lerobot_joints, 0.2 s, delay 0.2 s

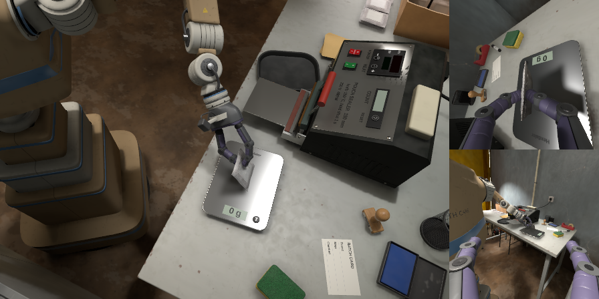R joints 37 45 -14 129 -56 31 160, 294 -83 301, -10 99 -7, 99 10 6, 126, tips 0 -74 146, 0 74 147. L joints 75 121 -114 127 7 -22 123, 307 595 94, 78 25 -57, -26 -70 -66, 1, tips 0 10 146, 0 -7 145. Torso joints 401. Camera 620 460 798, -44 13 -89, 19 98 4
{"right_j1.pos": 37.0, "right_j2.pos": 45.4, "right_j3.pos": -14.2, "right_j4.pos": 129.0, "right_j5.pos": -55.5, "right_j6.pos": 30.7, "right_j7.pos": 160.3, "right_grip.pos": 100, "right_thumb_x.pos": 0.0, "right_thumb_y.pos": -74.4, "right_thumb_z.pos": 146.1, "right_index_x.pos": 0.0, "right_index_y.pos": 73.6, "right_index_z.pos": 146.7, "left_j1.pos": 74.6, "left_j2.pos": 120.8, "left_j3.pos": -114.1, "left_j4.pos": 126.8, "left_j5.pos": 6.7, "left_j6.pos": -21.8, "left_j7.pos": 123.2, "left_grip.pos": 1, "left_thumb_x.pos": 0.0, "left_thumb_y.pos": 9.9, "left_thumb_z.pos": 145.5, "left_index_x.pos": 0.0, "left_index_y.pos": -7.4, "left_index_z.pos": 145.4, "t1.pos": 400.9}

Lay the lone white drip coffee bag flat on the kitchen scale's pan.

{"right_j1.pos": 37.0, "right_j2.pos": 45.3, "right_j3.pos": -14.2, "right_j4.pos": 129.0, "right_j5.pos": -55.5, "right_j6.pos": 30.7, "right_j7.pos": 160.3, "right_grip.pos": 100, "right_thumb_x.pos": 0.0, "right_thumb_y.pos": -74.4, "right_thumb_z.pos": 146.1, "right_index_x.pos": 0.0, "right_index_y.pos": 73.6, "right_index_z.pos": 146.8, "left_j1.pos": 74.3, "left_j2.pos": 118.1, "left_j3.pos": -118.3, "left_j4.pos": 126.1, "left_j5.pos": 8.0, "left_j6.pos": -21.0, "left_j7.pos": 125.9, "left_grip.pos": 0, "left_thumb_x.pos": 0.0, "left_thumb_y.pos": 4.3, "left_thumb_z.pos": 143.1, "left_index_x.pos": 0.0, "left_index_y.pos": -0.6, "left_index_z.pos": 142.5, "t1.pos": 400.8}
